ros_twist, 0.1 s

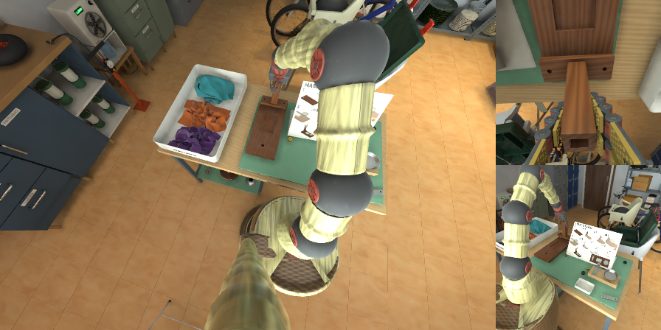R 764 106 995, 44 -7 -90, 17 98 1, 35. Base. Camera 35 198 1678, 36 3 -93, 9 -100 0

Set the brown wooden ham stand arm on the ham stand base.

twist: {linear: {x: -0.002, y: 0.003, z: -0.017}, angular: {x: 0.00, y: 0.00, z: 0.00}}
gripper: {position: 0.000}
cmd_vel: {linear: {x: 0.000, y: 0.000}, angular: {z: 0.00}}
